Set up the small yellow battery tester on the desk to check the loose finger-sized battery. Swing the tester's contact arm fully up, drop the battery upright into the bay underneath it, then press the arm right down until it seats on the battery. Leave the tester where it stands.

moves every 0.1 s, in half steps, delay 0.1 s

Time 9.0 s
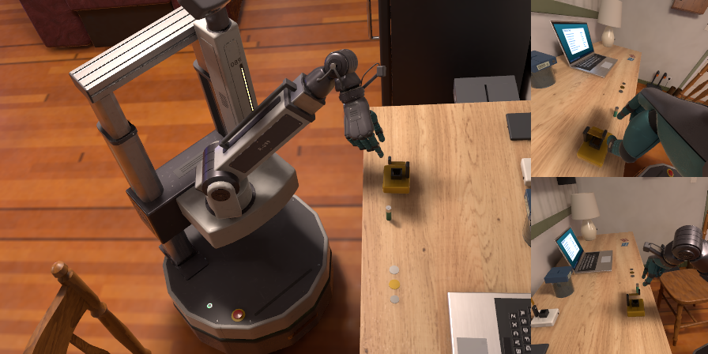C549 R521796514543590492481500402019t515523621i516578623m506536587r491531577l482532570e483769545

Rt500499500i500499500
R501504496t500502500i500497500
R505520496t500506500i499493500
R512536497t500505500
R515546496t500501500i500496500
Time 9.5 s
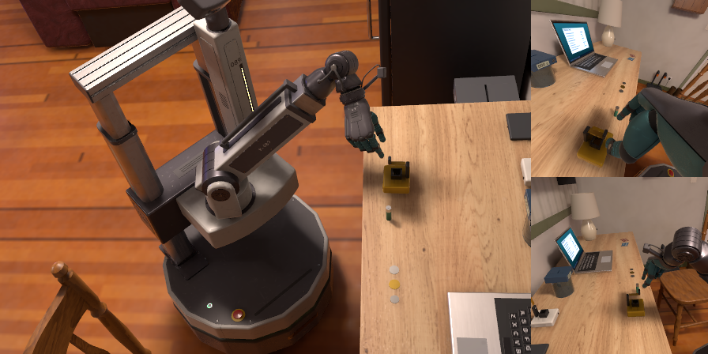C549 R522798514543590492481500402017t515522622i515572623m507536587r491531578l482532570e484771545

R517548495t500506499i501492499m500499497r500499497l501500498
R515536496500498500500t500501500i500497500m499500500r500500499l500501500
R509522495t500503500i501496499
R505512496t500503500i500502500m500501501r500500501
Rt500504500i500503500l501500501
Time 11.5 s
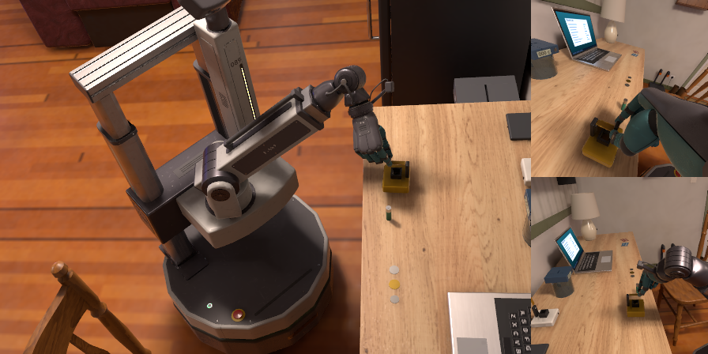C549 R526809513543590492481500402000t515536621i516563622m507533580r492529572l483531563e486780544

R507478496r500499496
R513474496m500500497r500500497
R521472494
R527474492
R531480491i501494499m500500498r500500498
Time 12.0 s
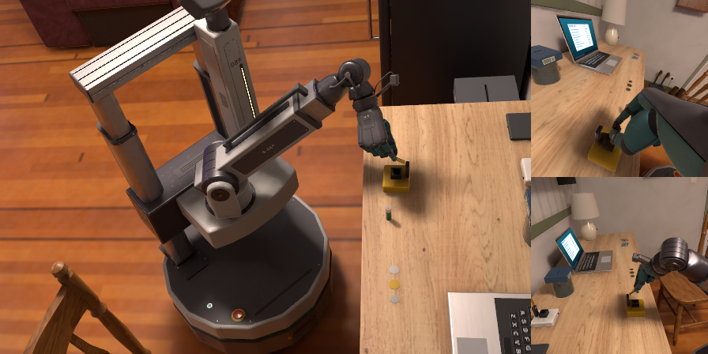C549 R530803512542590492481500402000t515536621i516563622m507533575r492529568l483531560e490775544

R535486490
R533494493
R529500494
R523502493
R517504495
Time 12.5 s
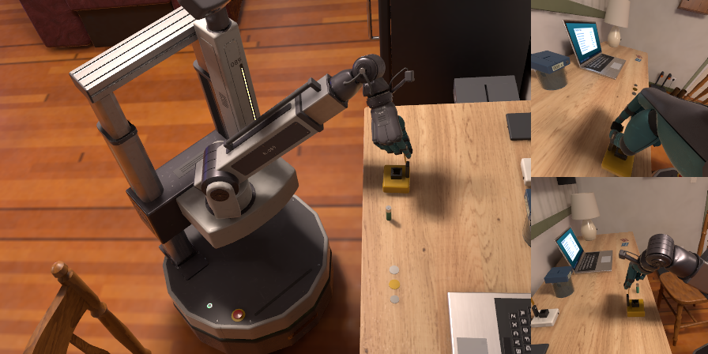C549 R539800511542590492481500402000t515536621i516563622m507533574r492529568l483531560e498771542

R511504495
R505502496
hold
R501500498
hold
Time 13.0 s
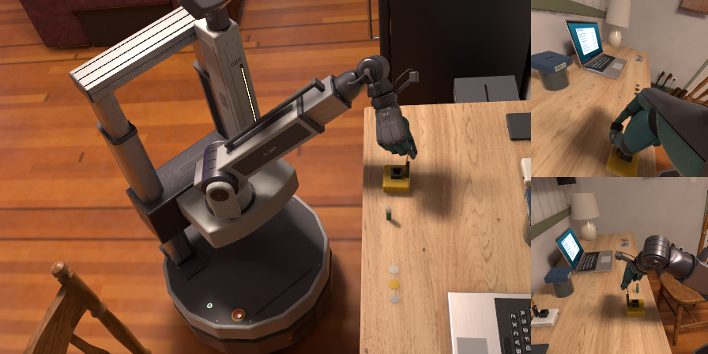C549 R541801510543590492481500402000t515536622i516563622m507533574r492529568l483531560e501772542

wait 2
Rt500505498i500496499
R499500498501500498500t500502500i500499500r500500499
Rt500499500i501500500r500500501
R499500496499500498500i500501500r499500500
R499498496t500499500r500500499
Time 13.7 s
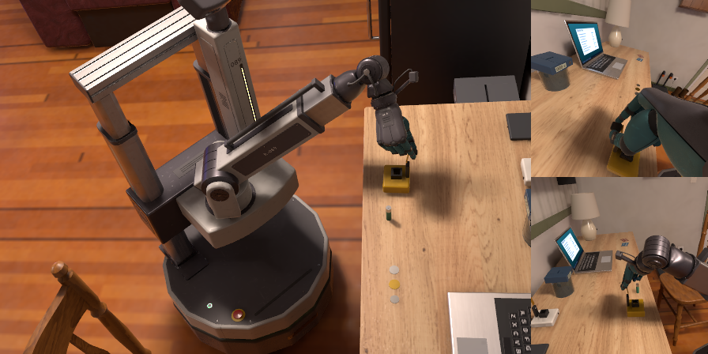C549 R541801510544590492481501402000t515535622i516564623m507533574r492529568l483531560e500772542

R501492498t500499500r500500499
R505478494t500497500i499503500
R502466487501500502500t500492500i499506501m500501503r500501503l500500502
R476464461502504506500t500489500i500509500m500502508r499502505l499501506
R450470433502506508500t500490500i500508500m500502506r499501506l499500504
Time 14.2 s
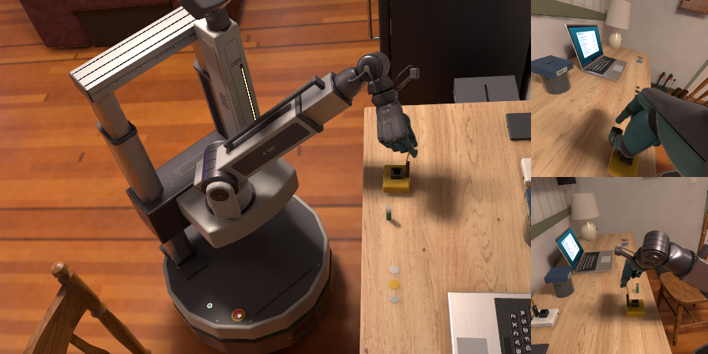C549 R541797509543590492481500402004t515531622i515567623m507533575r492529569l483530561e501768541

R434486423503506510500m499502505r499501506
R428506425503508510500m499501503r500501503l500501502
R431532428501508510500m500501503r500501502l500502506
R442552436501508510500m500501503r500501501
R460560455500508508500r500500501
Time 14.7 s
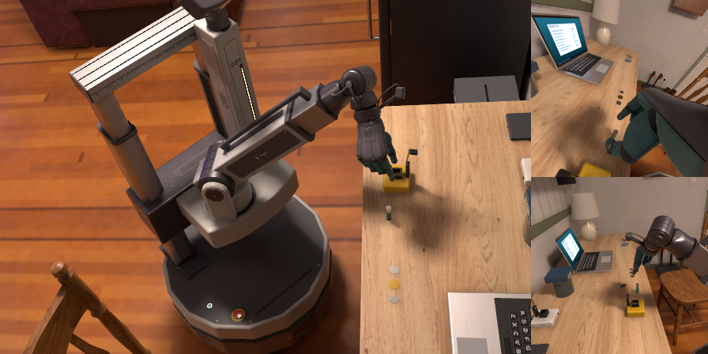C549 R524796490535593492476501403019t515521622i515575623m506536583r492531577l482532567e491766526

R475558472500506508500m500500502
R487544483m500500502
R493526491501502502500
R496512495501502502500
hold
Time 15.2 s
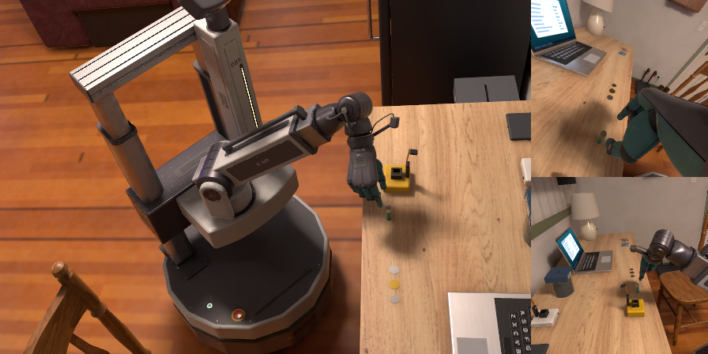C549 R518809484530595491471500404020t515521622i515575623m506536586r491531578l482532570e487777521

hold
hold
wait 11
R505518496t500501500i500494500
R511538495t500504500
R515548494t500505500
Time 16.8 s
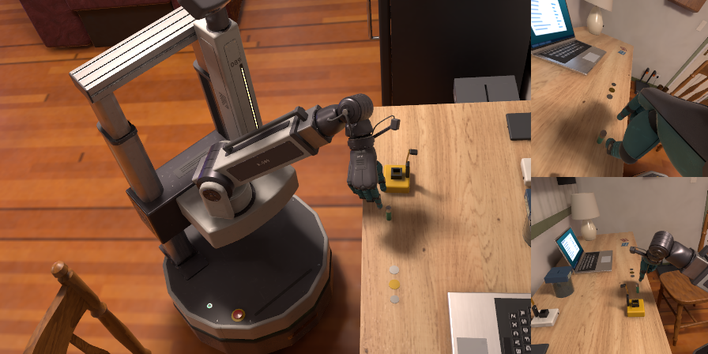C549 R518811483529595491471500404019t515521622i515574623m506536587r491531578l482532570e488779521

R515548494t500505500i500497500
R511538495t500507500i501494499
R505524496t500509500i501493499
R503512497t500504500i500496499
R501506498t500504500i500501500
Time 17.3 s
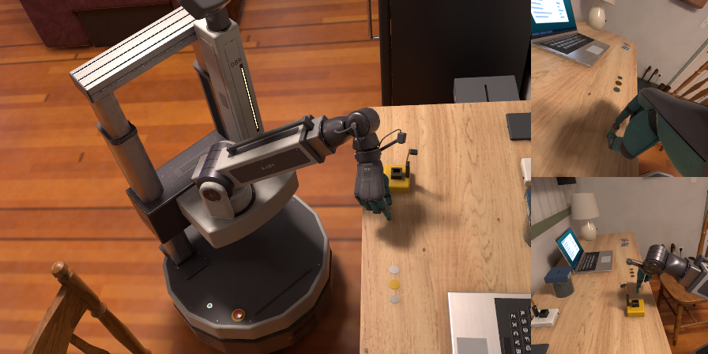C549 R521822482529595491471500404005t515530622i516564622m506536587r491531578l482532570e490788520

Rt500503500i500500501
Ri501497500
Rt500504499i500501500m500500499r500500499l501500500
Rt499500500m500500501l500500501
Rt500501500i500499500
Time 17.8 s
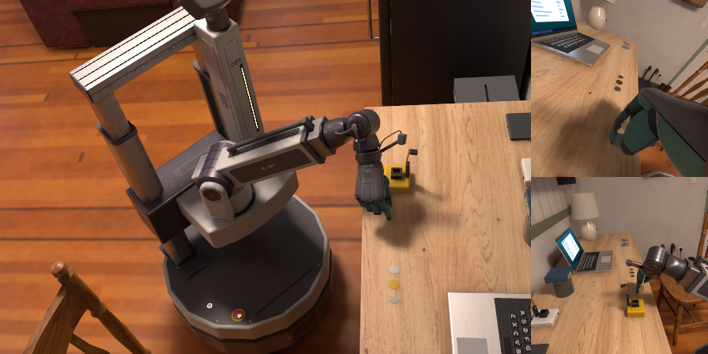C549 R521822482529595491471500404000t515535622i516563622m506536586r491531578l482532570e490788520

Ri499501500m500500501
Ri499500500
Ri500498500
Rt500501500i500499500m500500499
Rt501506498i501494499m500499497r500499498l501500499
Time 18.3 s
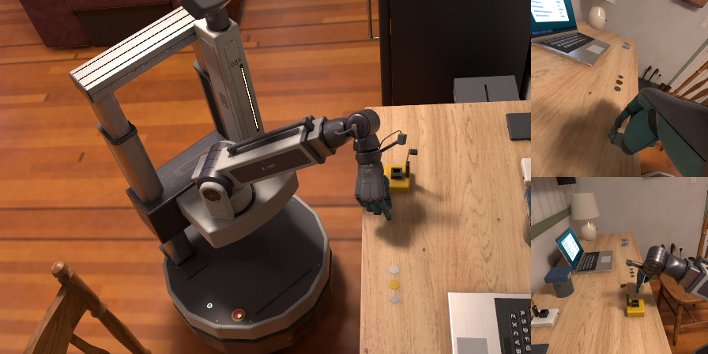C549 R521822482529595491471500404000t515536622i516564622m506536587r492531578l482532570e490788520

Rt501509497i501491498m500498496r500499496l502499496
Rm500498496
R501498498t500509497i501492498m500498496r500499496l502499496
R501486498m500498496r500499496l502499496
R500472500m500499496r500499496l501499496
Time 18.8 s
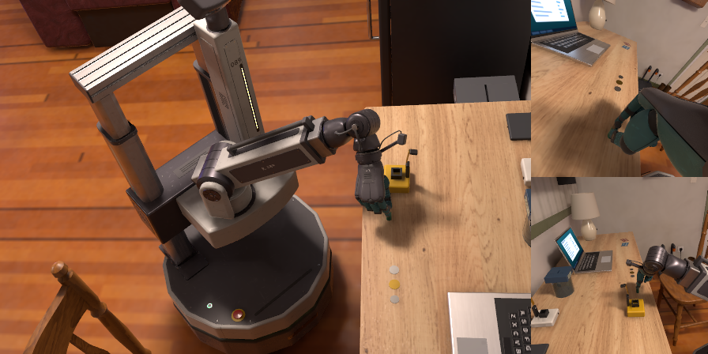C549 R522822482529595491471500404000t515537622i516561622m506534582r492530574l483531566e490788520

R502450508500498500500t501509497m500499496r500499496l501499496
R507434519500494500500m501499496r500499496
R515438544500494500500m501499496r500499496l501500498
R522452569500494500500m500499496r500499496l500501498
R527474586502492499500m500499496r500499496
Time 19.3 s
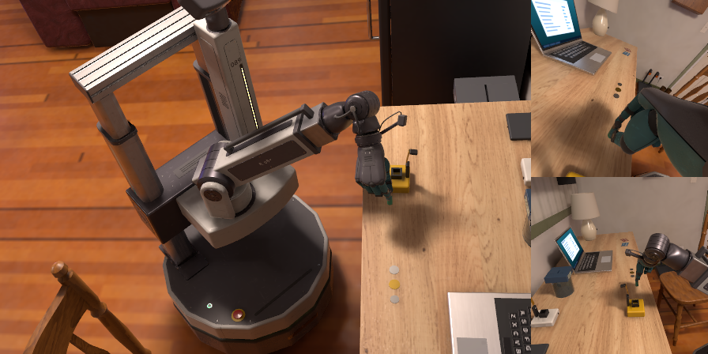C549 R523809488530595492474500403000t515537622i516562622m507532576r492529569l484530560e492777524

R528492590502492499500
R524506576500494500500m500500497r500500497l500501499
R518514557502496499500
R512516536502496499500
R506514519m500501498r500501498
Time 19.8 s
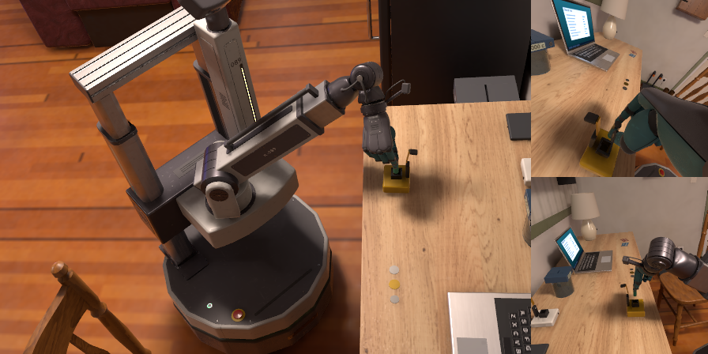C549 R530807509530595493479500402000t515538622i516562622m507532572r492528565l483531557e496775541

R502508506
hold
hold
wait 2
R499502498
R497506497
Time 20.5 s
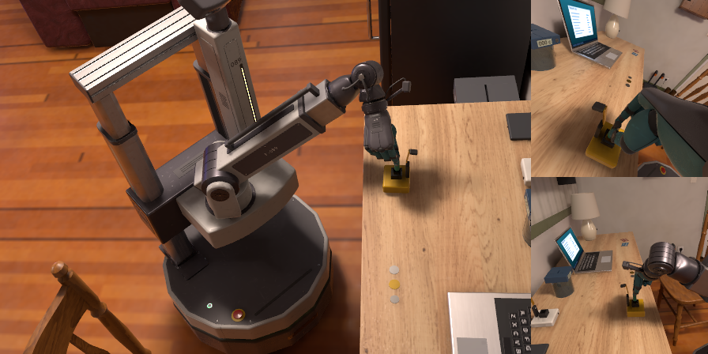C549 R531808512530595494480500402000t515538622i516562622m507533570r492529564l483531557e497776543

R497508497
R499510498
R501510498
R499510498
R499510498
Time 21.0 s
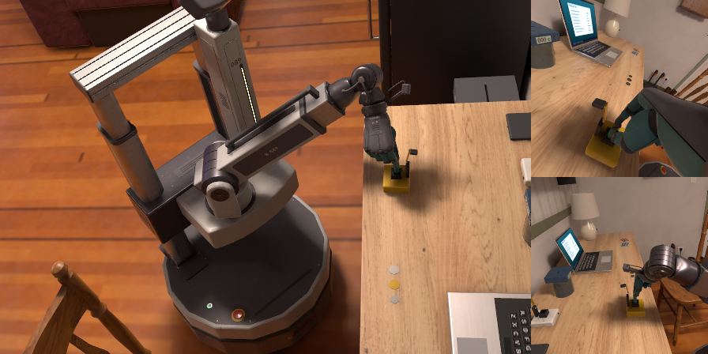C549 R531811512530595494480500402000t515538622i516562622m507533570r492529564l483531557e496778543

R499512498
R499512498
R499510498
R501508498
R499506496
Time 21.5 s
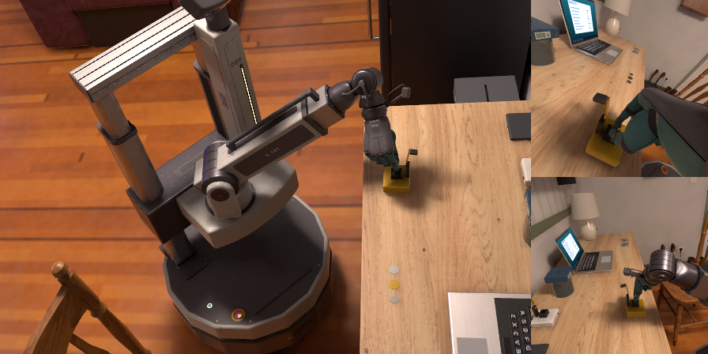C549 R531814512530595494481500402000t515538622i516562622m507533570r492529564l483531557e496781543

R499506496
R499504498
R499500498
hold
hold
